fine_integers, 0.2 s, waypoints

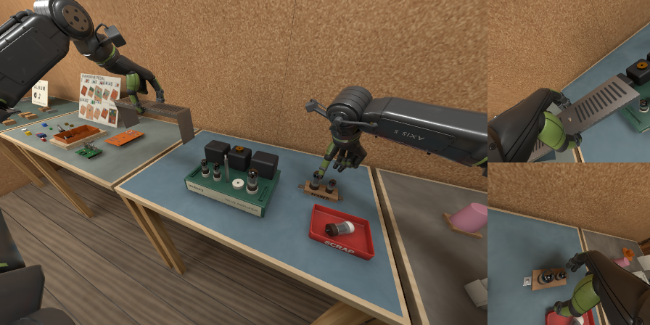R 551 -145 126, -9 13 -99, 69 -71 -15, 70, tips 15 4 124, 24 89 125, 6 89 126, -10 41 66, -21 39 60. L 534 429 283, 0 0 -100, -98 18 0, 51, tips 15 -13 125, 24 -79 126, 6 -80 125, -10 -43 55, -22 -42 51. Camera 108 23 444, 78 19 -60, 24 -97 0
55135,-14453,12626,-27741,-11157,530,7021,1517,417,12426,2403,8933,12544,622,8943,12564,-980,4064,6581,-2143,3895,5970,53382,42885,28312,-20148,24065,-33,5142,1547,-1302,12466,2362,-7928,12558,621,-7961,12546,-1023,-4269,5548,-2233,-4200,5067

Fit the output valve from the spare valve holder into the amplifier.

57239,-13392,12907,-28278,-12541,187,7017,1481,375,12385,2398,8925,12547,559,8987,12571,-981,4064,6588,-2076,3881,5919,53342,42857,28405,-20144,24063,-32,3638,1656,-2691,12335,2300,-7207,12472,641,-7354,12404,-1061,-4207,5574,-2193,-4208,5073
